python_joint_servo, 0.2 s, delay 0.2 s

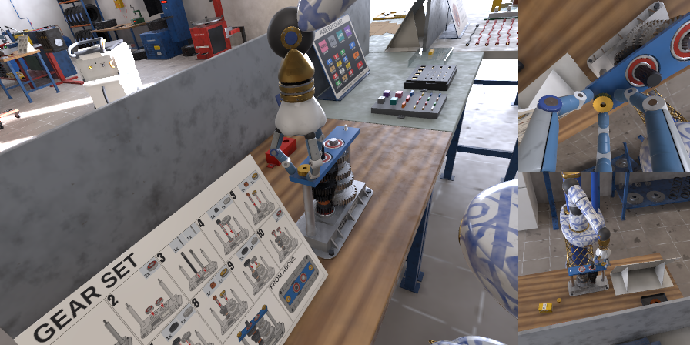R joints 19 30 40 103 -23 55 -172, 504 89 212, 0 0 -100, -92 -39 0, 36, tips 0 -26 146, 23 13 147, -22 13 146. Torso joints 584. Base. Camera 230 541 555, 56 -63 -54, -81 -57 -17
arm.servo_j([0.336, 0.528, 0.698, 1.799, -0.410, 0.963, -3.005])
arm.gripper.move(0.036)
arm.move_thumb(0.000, -0.026, 0.146)
arm.move_index(0.023, 0.013, 0.147)
arm.move_middle(-0.022, 0.013, 0.146)
torso.move(0.584)
base.move(0.000, 0.000, 0.000)

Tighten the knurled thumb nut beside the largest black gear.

arm.servo_j([0.333, 0.531, 0.696, 1.800, -0.412, 0.959, -3.001])
arm.move_thumb(0.000, -0.025, 0.146)
